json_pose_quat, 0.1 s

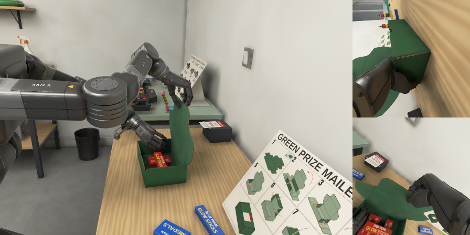R 613 2 1045, 17 0 -99, 99 0 17, 2, tips 15 38 125, 21 56 125, 4 54 126, -13 54 122, -28 56 110. L 566 108 813, 80 0 -59, 0 100 0, 8, tips 15 -31 125, 21 -54 126, 4 -54 126, -12 -55 122, -28 -53 109. Base. Camera 354 -852 1325, 26 90 -35, 97 -26 4
{"right": {"position": [0.613, 0.002, 1.045], "rotation": [0.059, 0.706, 0.703, 0.062], "gripper": 0.002, "thumb": [0.015, 0.038, 0.125], "index": [0.021, 0.056, 0.125], "middle": [0.004, 0.054, 0.126], "ring": [-0.013, 0.054, 0.122], "little": [-0.028, 0.056, 0.110]}, "left": {"position": [0.566, 0.108, 0.813], "rotation": [0.450, 0.001, 0.893, -0.002], "gripper": 0.008, "thumb": [0.015, -0.031, 0.125], "index": [0.021, -0.054, 0.126], "middle": [0.004, -0.054, 0.126], "ring": [-0.012, -0.055, 0.122], "little": [-0.028, -0.053, 0.109]}, "base": [0.000, 0.000, 0.000]}

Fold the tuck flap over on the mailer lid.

{"right": {"position": [0.613, 0.003, 1.045], "rotation": [0.062, 0.706, 0.703, 0.063], "gripper": 0.000, "thumb": [0.015, 0.040, 0.125], "index": [0.021, 0.052, 0.125], "middle": [0.004, 0.052, 0.126], "ring": [-0.013, 0.051, 0.122], "little": [-0.027, 0.054, 0.110]}, "left": {"position": [0.567, 0.110, 0.810], "rotation": [0.455, 0.000, 0.890, 0.001], "gripper": 0.000, "thumb": [0.017, -0.048, 0.119], "index": [0.020, -0.048, 0.123], "middle": [0.004, -0.051, 0.124], "ring": [-0.012, -0.053, 0.121], "little": [-0.028, -0.052, 0.109]}}
